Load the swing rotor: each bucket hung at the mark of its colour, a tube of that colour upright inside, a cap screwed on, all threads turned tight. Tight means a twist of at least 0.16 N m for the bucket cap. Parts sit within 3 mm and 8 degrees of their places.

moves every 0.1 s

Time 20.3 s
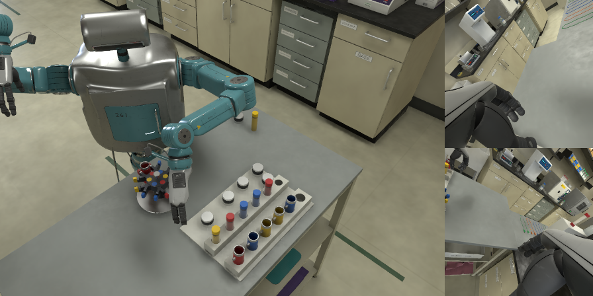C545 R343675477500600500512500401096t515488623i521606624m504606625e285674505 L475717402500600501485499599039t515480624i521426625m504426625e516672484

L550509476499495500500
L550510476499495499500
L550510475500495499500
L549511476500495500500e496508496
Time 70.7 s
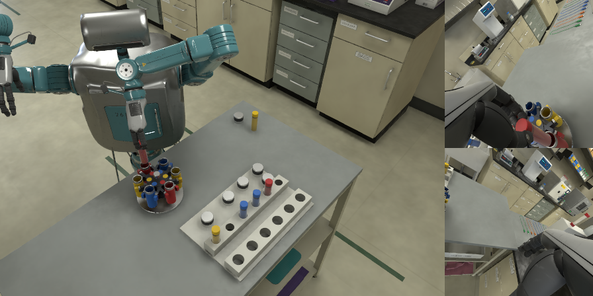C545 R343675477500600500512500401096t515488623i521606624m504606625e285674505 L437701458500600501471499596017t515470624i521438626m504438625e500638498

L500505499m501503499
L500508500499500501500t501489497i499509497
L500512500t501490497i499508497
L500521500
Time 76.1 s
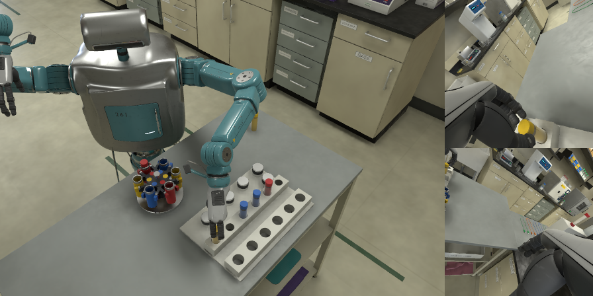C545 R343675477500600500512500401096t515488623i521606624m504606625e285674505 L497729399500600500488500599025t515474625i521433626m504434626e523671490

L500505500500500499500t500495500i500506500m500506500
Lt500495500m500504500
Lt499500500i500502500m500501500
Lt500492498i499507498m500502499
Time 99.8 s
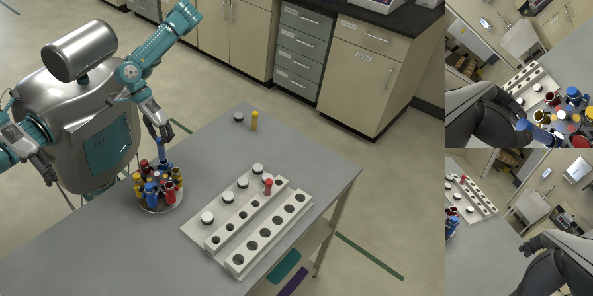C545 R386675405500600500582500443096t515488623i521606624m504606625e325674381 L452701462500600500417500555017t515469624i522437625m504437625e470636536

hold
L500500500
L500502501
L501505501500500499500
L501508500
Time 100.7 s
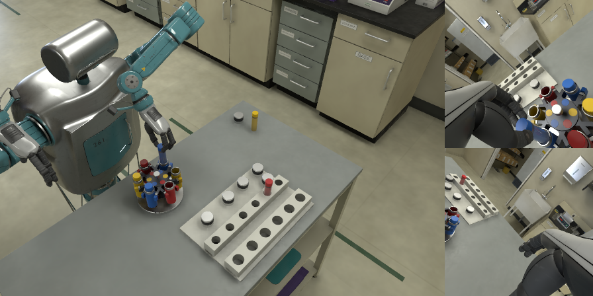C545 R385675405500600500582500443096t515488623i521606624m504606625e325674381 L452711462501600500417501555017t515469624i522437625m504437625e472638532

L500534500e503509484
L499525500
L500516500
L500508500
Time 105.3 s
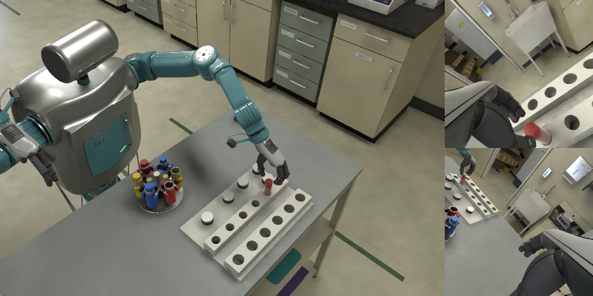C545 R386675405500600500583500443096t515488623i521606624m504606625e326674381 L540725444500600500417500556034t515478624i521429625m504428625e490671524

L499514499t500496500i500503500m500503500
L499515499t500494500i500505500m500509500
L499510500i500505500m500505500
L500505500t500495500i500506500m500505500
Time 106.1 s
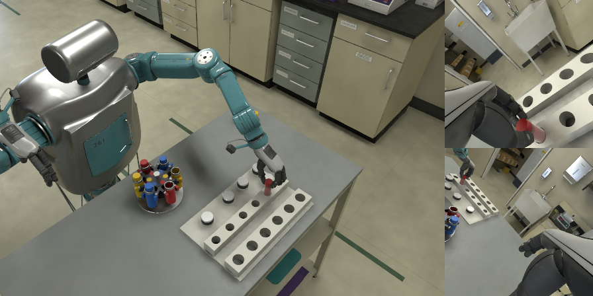C545 R385675405500600500582500443096t515488623i521606624m504606625e326674381 L540730443500600500417500556018t515470625i521437626m504437625e490673524

Lt502479493i499513495m501506497
L500499500t501483494i499511496m501505497
L500496500i500513496m501507498
L500486500t501484495m500506498
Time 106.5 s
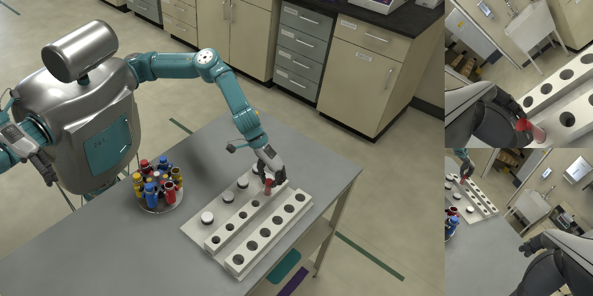C545 R386675405500600500582500443096t515488623i521606624m504606625e326674381 L540729443500600500417500556017t515469624i521437625m504437625e490673524

L500474501t502483495m500507498
L500462501
L497457500e493480498
L480465498501500500500t501484495i499510497m500505498
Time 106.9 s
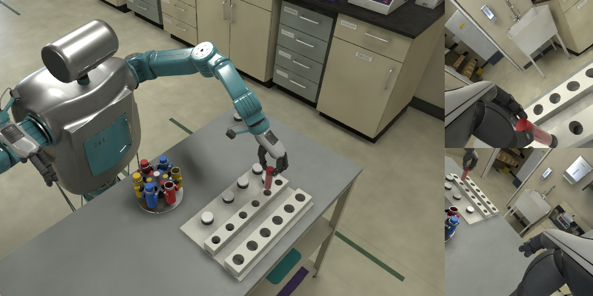C545 R386675405500600500582500443096t515488623i521606624m504606625e326674381 L539713444500600499417500555017t515470624i522437625m504438625e489667524

L461478496t501485496
L451487495t501486496i499509497m500504498
L450490496t501487496
L449491496e490479504
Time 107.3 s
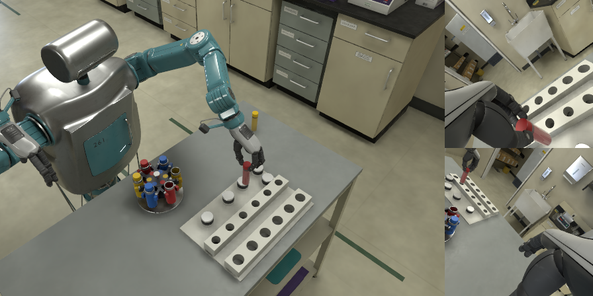C545 R386675405500600500582500443096t515488623i521606624m504606625e325674381 L518708442501600500417500555017t515470624i522437625m504438625e486658528

L448490495e488479501
L447490495e488482498
L448491495t502485496e487483495
L448492496e485483493
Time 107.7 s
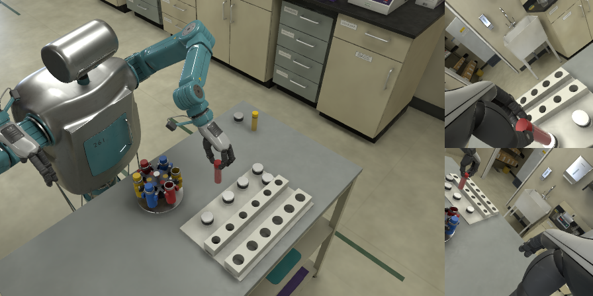C545 R386675405500600500582500443096t515488623i521606624m504606625e326674381 L496704440501600500417500555017t515470624i522437625m504438625e481650527

L448491495e483483490
L448492495e483485489
L448493496e482486488
L450496496e481487487
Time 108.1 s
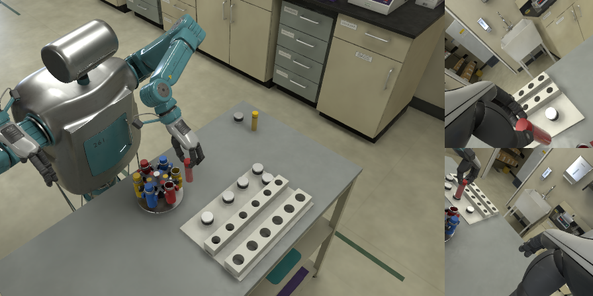C545 R386675405500600500582500443096t515488623i521606624m504606625e326674381 L473701438500600500417500555017t515470624i522437625m504438625e473643523

L455498496
L465501497
L476504498
L488504499
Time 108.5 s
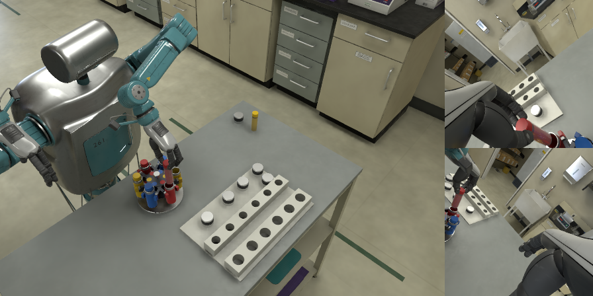C545 R385675405500600500582500443096t515488623i521606624m504606625e326674381 L460702436500600500417500555017t515470624i522437625m504438625e467640518

L496501499
hold
hold
L500502500499500500500t501487496
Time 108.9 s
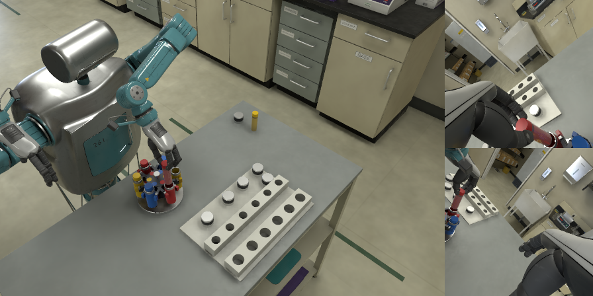C545 R386675405500600500582500443096t515488623i521606624m504606625e326674381 L460702436500600500417500556017t515470624i522437625m504438625e467640517

L500504500498500500500
L501507500
L500512500
L500522500t502486496i499510497
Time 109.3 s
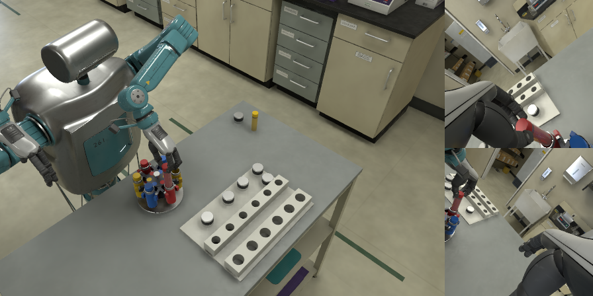C545 R386675405500600500582500443096t515488623i521606624m504606625e326674381 L460706436500600499417501556017t515470624i522437625m504438625e468641517

L500530500e502507492
L500534500e502509490
L500533500e503510490
L500526500
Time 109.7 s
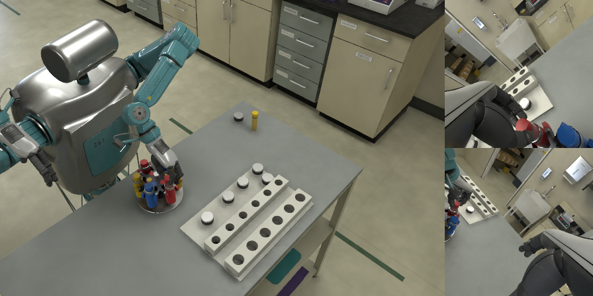C545 R386675405500600500582500443096t515488623i521606624m504606625e325674381 L460720436500600499417501555017t516470624i521437625m504438625e469645513

L500517500
L500509500
L500503500
hold
hold
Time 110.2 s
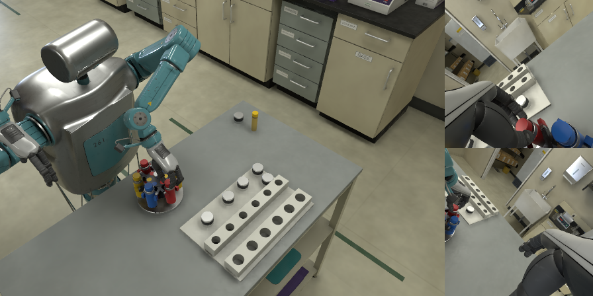C545 R386675405500600500582500443096t515488623i521606624m504606625e325674381 L460723436500600499417501556017t516470624i521437625m504438625e469647511

hold
Lt501493498i500505498m500502499
Lt500499500i500501500m500501500
Lt500501500i500499500m500499500
Lt500501500i500498500m500498500
Lt500502500i500498500m500497500
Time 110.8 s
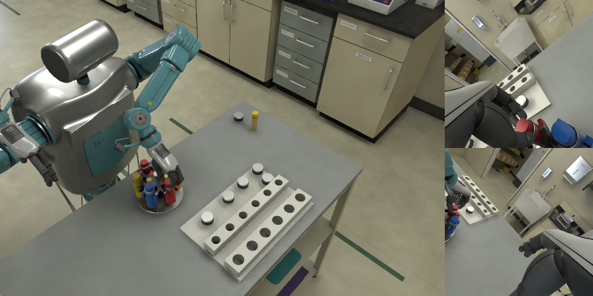C545 R385675405500600500582500443096t515488623i521606624m504606625e325674381 L460723436500600499417501556021t515472625i521435626m504436625e470647511

Lt500502500i500497500m500497500
Lt500506500i500493500m500493500
Li500494500
hold
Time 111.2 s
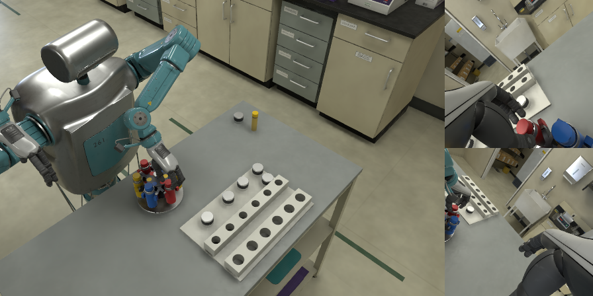C545 R385675405500600500582500443096t515488623i521606624m504606625e325674381 L460723436500600499417501556032t515477625i522429626m504430625e469647511

hold
hold
hold
L501496502500499500500
L504489506500497500500m501500500
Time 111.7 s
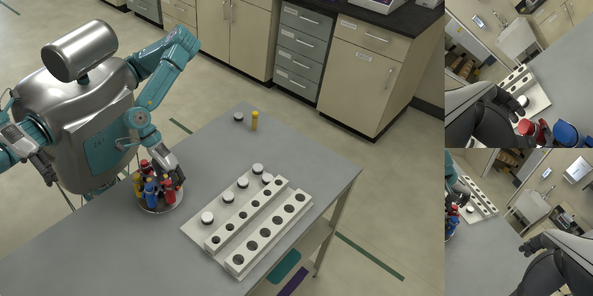C545 R386675405500600500582500443096t515488623i521606624m504606625e325674381 L460722437500600499416501555035t515478624i522428626m504429625e470646512

L512488516500495500500i500501500
L522495529500491500500e509492525
L530502539500488500500e512494531
L533503542501487500500e514496534
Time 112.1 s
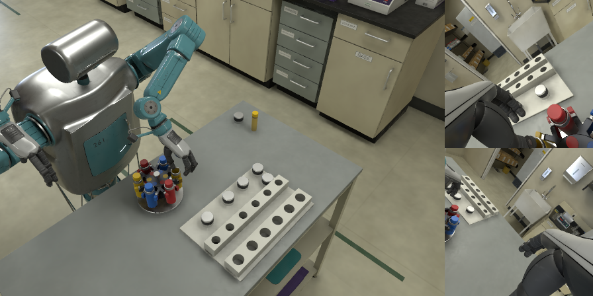C545 R385675405500600500583500443096t515488623i521606624m504606625e326674381 L470720450500600498409501542035t515478624i521429626m504429625e473644522

L533503543501487500500e514499535
L533503543501487500500e512499536
L533504543501486500500e511501536
L533504543501486500500e515509538
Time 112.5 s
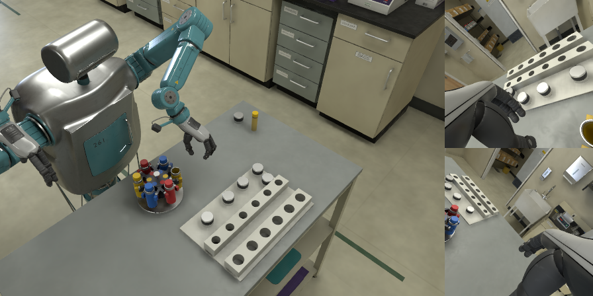C545 R385675405500600500583500443096t515488623i521606624m504606625e326674381 L484721468500600499403501524034t515478624i521429626m504429625e478644537

L534504543500487500500e517516540
L534504543500487500500e517521542
L533503544501486500500e513522541
L533504543501486500500e508520540
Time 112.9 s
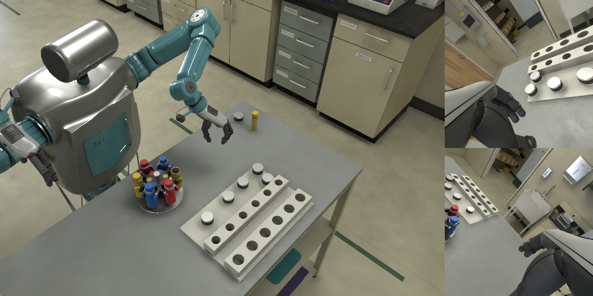C545 R386675405500600500582500443096t515488623i521606624m504606625e325674381 L498723487500600499400500504034t515478624i521429626m504429625e485652555

L533504543501487500500e506523540
L533503543501487500500e504525539
L533503543501486500500e503529537
L533504543501486500500
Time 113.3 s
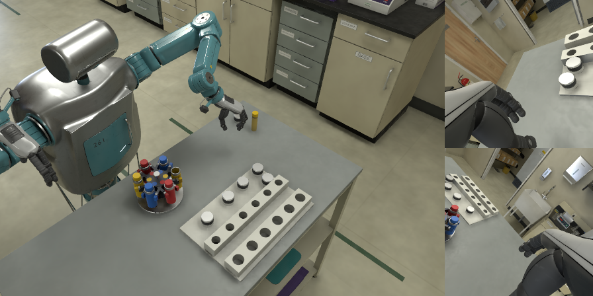C545 R386675405500600500583500443096t515488623i521606624m504606625e325674381 L512724505499600499401499484034t515478624i521429626m504429625e487663573

L534504543501487500500
L533504543500487499500
L532503542500487499500
L530503539501487500500
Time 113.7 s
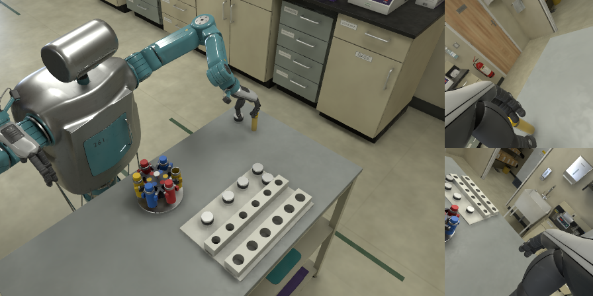C545 R386675406500600500583500443096t515488623i521606624m504606625e325674381 L526726524500600499406499465034t515478624i521429626m504428625e484671585

L526503534501489500500
L520502526501492499500
L513501517500495499500
hold
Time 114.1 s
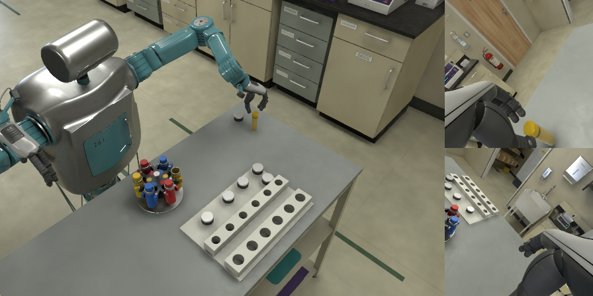C545 R386675405500600500582500443096t515488623i521606624m504606625e325674381 L534727534500600500410500456034t515478624i521429626m504428625e482675590

L501500501
hold
hold
L500507499
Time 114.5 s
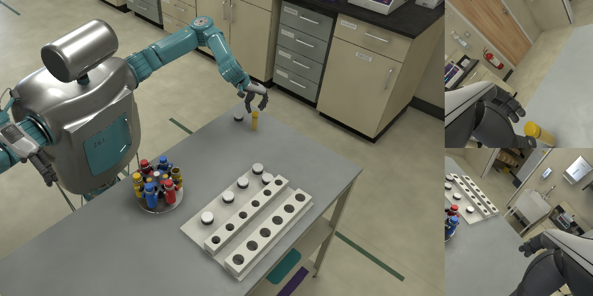C545 R385675405500600500582500443096t515488623i521606624m504606625e325674381 L534727534500600500410500456034t515478624i521429626m504429625e482675590

L500513499t500497500i500504500m500503500
L500514499t500491500i500506500m500508500
L500510499t500495500i500506500m500505500
L500505500t500495500i500506500m500505500
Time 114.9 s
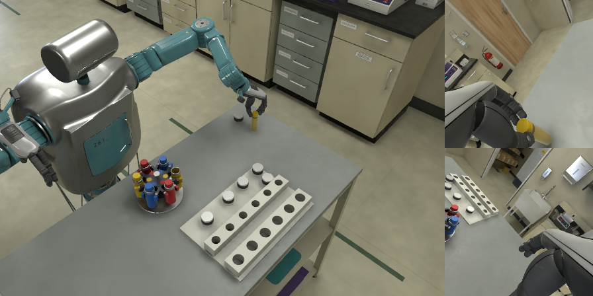C545 R386675405500600500582500443096t515488623i521606624m504606625e325674381 L534732533500600500410500456022t515472625i522435626m504435625e483677590

Li500502500m500502500
Lt501490498i499506498m500503499
Lt501485495i499510496m500504498
Lt501484495m500505498
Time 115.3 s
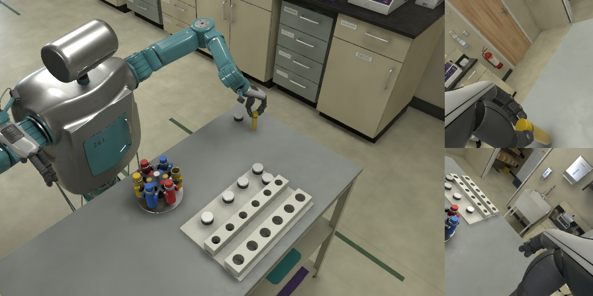C545 R386675405500600500582500443096t515488623i521606624m504606625e325674381 L534732533500600500410500456018t515469624i521437625m504436625e483677590

Li499510497
L500499500
L500497499t501485495i499511497
L497489495m500505498
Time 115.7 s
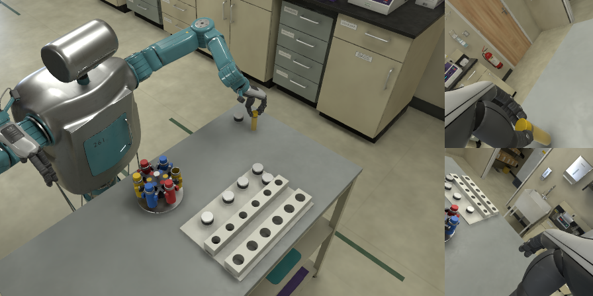C545 R386675405500600500582500443096t515488623i521606624m504606625e325674381 L534731533500600500410500456017t515469624i521437625m504436625e483677590

L491481489
L482478479500501500500
L473479469501502500500
L468481463501503501500t502484495i500511496e508479473
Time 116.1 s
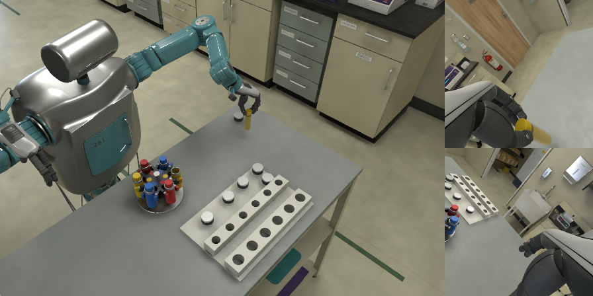C545 R386675406500600500582500443096t515488623i521606624m504606625e325674381 L525722523500600500409500458017t515469624i521437625m504437625e485672585

L466483460500503501500t502483495i500512496e507476469
L466483460t502481493i500513495m500506497e506477466
L465484460500502500500e505478463
L466485460500503500500t502482494e503480461
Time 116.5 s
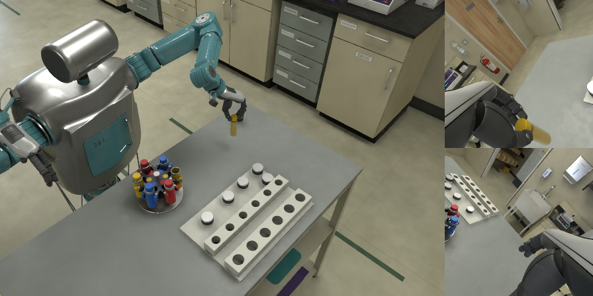C545 R386675405500600500582500443096t515488623i521606624m504606625e326674381 L510715506501600500408501461016t515469624i522438625m504437624e487662570

L465486460500503501500t502481494m501506498e499477459
L465486460500503501500t502480493i498514495m501507498e492471458
L466486460e489472457
L466486460500502500500i499513496e488478457
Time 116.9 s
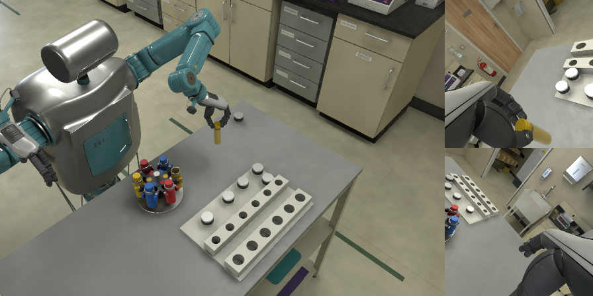C545 R385675405500600500582500443096t515488623i521606624m504606625e326674381 L495710488500600501407500464016t515469624i521438625m504437625e485651552

L465487459499503500500e486482457
L465487459499503501500e479479457
L465488459500502501500t502482494i499512496m500506498e476481457
L465488460500502500500e477487458
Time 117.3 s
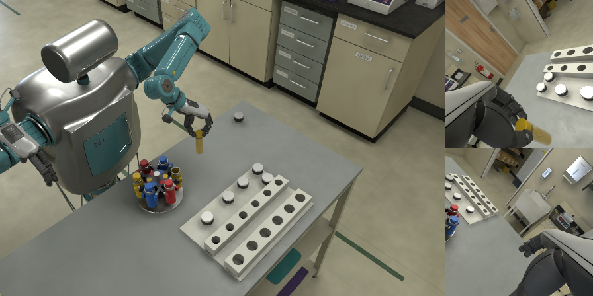C545 R385675405500600500582500443096t515488623i521606624m504606625e326674381 L480704471500600501405500467016t515469624i522438625m504437625e477643533

L465490460500503500500t502483495i499511496e478493460
L467492461499503500500e478497462
L470494465499502500500t501484495e478500465
L476498472500502500500e482501473
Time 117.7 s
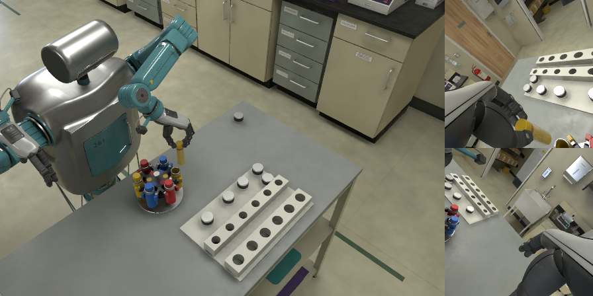C545 R385675405500600500582500443096t515488623i521606624m504606625e326674381 L467701455500600500404500471017t515469624i522438625m504437625e467641517

L483501480i499510497m501505498
L491502490t502484495
L497501497t502485495
hold
hold
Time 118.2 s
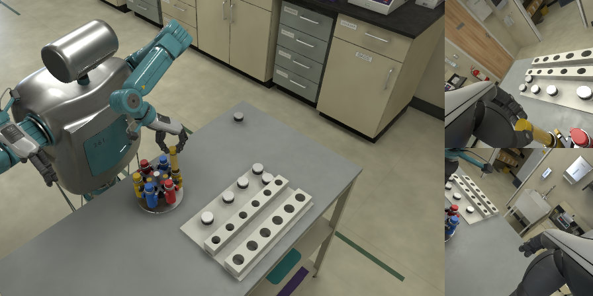C545 R386675405500600500582500443096t515488623i521606624m504606625e326674381 L464702451500600501404500471017t515469624i522438625m504437625e464642511

L501502500
L501504500
L500508500
L500512500
